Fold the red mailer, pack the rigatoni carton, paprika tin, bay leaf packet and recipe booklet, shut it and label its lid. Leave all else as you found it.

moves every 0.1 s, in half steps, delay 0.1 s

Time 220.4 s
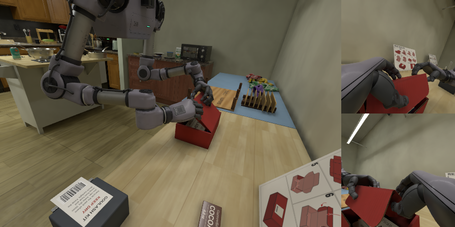C526 R528569398557550566574435485025t516527623i522567625m505567625r487566622l469562609e406544380 L539568432456555429429527565049t516486625i523425625m505418625r486413622l463411609e465554500

R486490445496494498500t499489500i501511500m500510500r499511500l498512501 Lt499495499i500502500r500501500
R504486452492484493500t500491500i501509500m500509500r499511500l497513500 L500502498t499497499i500499500m500503500
R525480460489474487500t500494501m500506501l498509500 Lt499499499m500502500l500501500
R535478466487470485500i500502501 Li500498500m500501500
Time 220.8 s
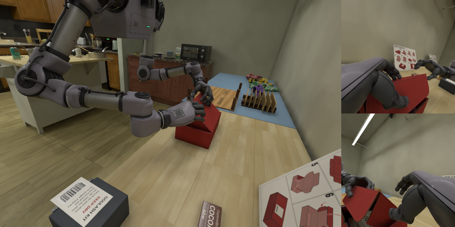C526 R527567389553550568573432493048t515516624i523579625m505578625r486579621l466577610e406539365 L539568432456555429429527565049t516488624i523426625m505420625r486413622l463411609e465554500

R538478469483470485500 Lt499498500l500499500
R540480471483470487500 Lt498498500i500499500l500499500
R543490483481470489500 Li500499500
R548502498477472492500 Lt498498500
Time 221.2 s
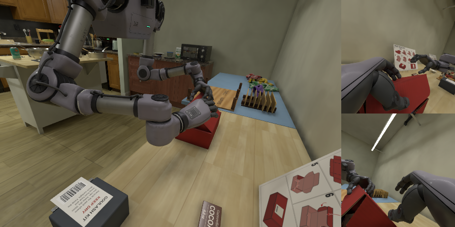C526 R534563383544553573564425516052t515513625i523580626m505580626r486580621l465581610e420540357 L539568432456555429429527565052t517490624i523425625m505420625r486413622l463411609e464554499

R551512514472474496500
R553518520470476500500
R553522522470476500500 Li500499500
R552522524470476500500
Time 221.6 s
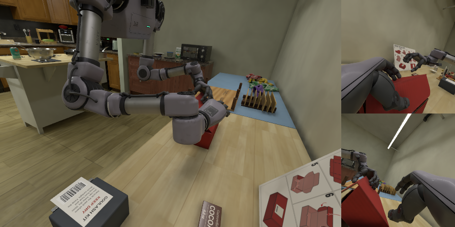C526 R544566385532566568557429542052t515513625i523580626m505580626r486580621l465581610e438545362 L539568432456555429429527565053t517491624i523424625m505420625r486413622l463411609e464554499

R552522524468476500500
R552522524468476500500
R552524526468478500500
R552524528470478500500
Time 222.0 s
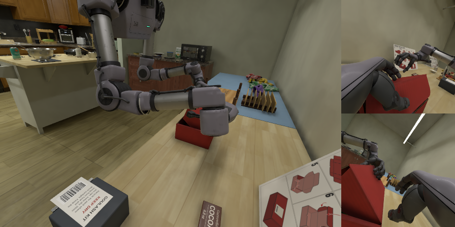C526 R556573390520581555546442568052t515513625i523580626m505580626r486580621l465581610e463547374 L539568432456555429429527565054t517491624i523423625m505421625r486413622l463411609e465554499

R546532535474480500500
R539546543480484501500
R532560556488492499500
R523572564
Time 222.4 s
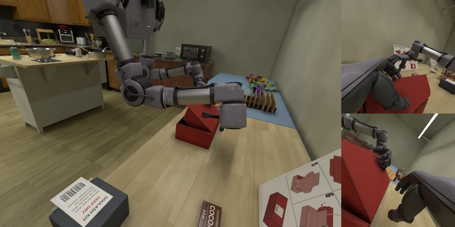C526 R563580397515587546538452579052t515513625i523580626m505580626r486580621l465581610e474546382 L539568432456555429429527565054t516491624i523423625m505421625r486413622l463411609e465554499

R508564557
R489548539498500500500
R481528519
R485514507
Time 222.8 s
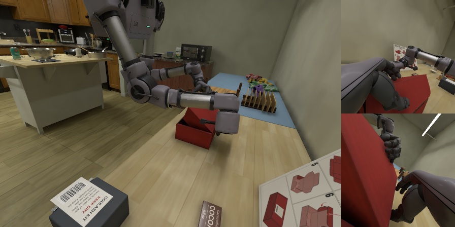C526 R564592408515588545537453580052t515513625i524580626m505580626r486580621l465581610e477546392 L539568432456555429429527565054t517491624i523423625m505421625r486413622l463411609e465554499

R492508503i500500499
Ri500499499
hold
hold
L498500502497504492500t498497500i500499500m500499500
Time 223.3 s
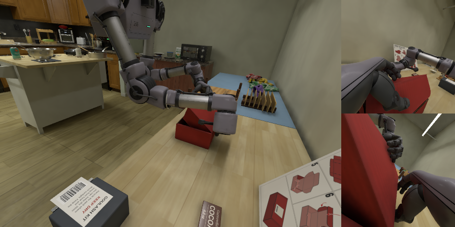C526 R564592408515588545537453580052t515513625i524581625m505580626r486580621l465581610e476547393 L539568432456555429429527565054t517491624i523423625m505421625r486414622l463411609e465554499

L498498504491508481500i500497500m500498500r500501500
L498498504490510477500t498498500i500495500m500497500r500503500l501504500
L500500504490510475500t498498500i500500501m500501500r500502500l500501500
Ri500498501 L504504502488508475500t498493500i500504500m500503500r500504500l501503500
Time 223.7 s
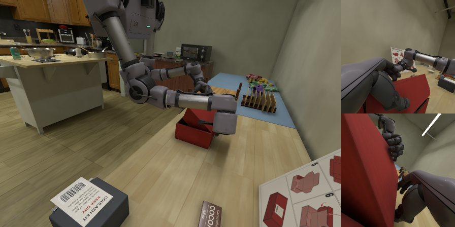C526 R563592408515588545537453580053t515513625i524581625m505580626r486580621l465581610e476547393 L539568432459556428436538567057t517491624i524420625m505418625r486415622l464414610e466554503

L504508502488504473500t498485499i499509499m500505499r501507500l501505500
L500510506486500469500t499474496i499513498m500506499r501509500l502509500
Ri500498500 L491512507483500465500t498474495i499511498m500506499r501507500l502509500
L485518509483500465500t495505500i501493501m500498501r500499500l500501500
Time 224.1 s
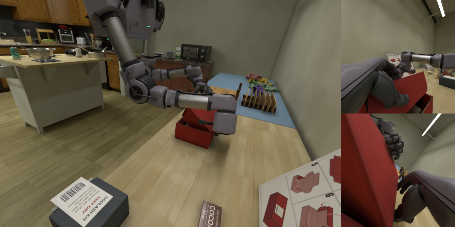C526 R563592408515588545537453580052t515513625i524581626m505580626r486580621l465581610e476547393 L539569433469557424447556564037t519479624i523428625m505425624r487424622l465422610e465554508

L481526509483500465500t494508501i501493501m500496501
L479534509482500467500t493509501i501493501
L481536511484500471500t493506500i500498500
L489526507489500479500t493503500
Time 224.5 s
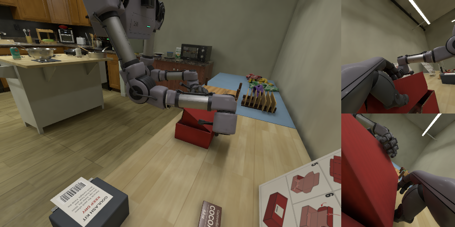C526 R563592408515588545537453580052t515513625i524581626m505580626r486580621l465581610e476547393 L537573434480554418460572557049t518485625i523421626m505422625r486422622l465421610e463554513

L496516504495500488500i500501500
Ri500498500 L498508502t494500500i500501500
Lt495499499
Lt495498499
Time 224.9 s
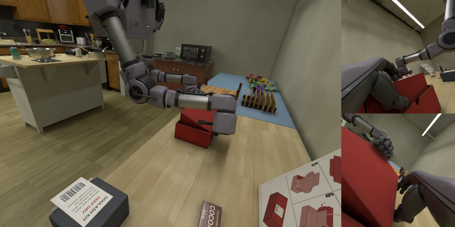C526 R563593408515588545537453580052t515513625i524581626m505580626r486580621l465581610e476547393 L535577435486552416467578553051t515488625i523422626m505421625r486421622l465421610e462554515

Ri500498499 L502500500t495498499
L502500502502500500500t495498499
L497502510507502513500
Ri500498500 L491506517512504525500t496498500
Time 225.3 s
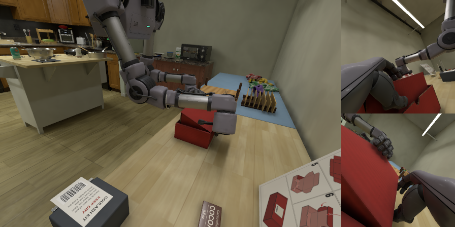C526 R563593408515588545537453580052t515513625i524580625m505580626r486580621l465581610e476547393 L535577435485552416467577554049t514486624i523422626m505421625r486421622l465421610e462553515

L486514521510504523500
L485526519t498499500
L481542517498502494500t501500500m500501500
L481554513493500483500t503504501r500503499
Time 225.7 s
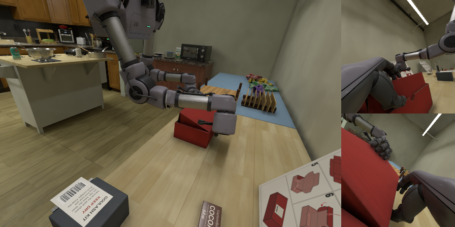C526 R563593408515588545537453580052t515513625i523579625m505580626r486580621l465581610e476547393 L533579439477554419459570559044t511481624i523422626m505421625r486419622l465421610e462553517

Ri500500501 L481556507491500481500t501511502
Ri500501501 L484552501493500485500t498521504r500503500l500501500
L494524498495500492500t499508501r500503500
L498512502t500501500l500502500
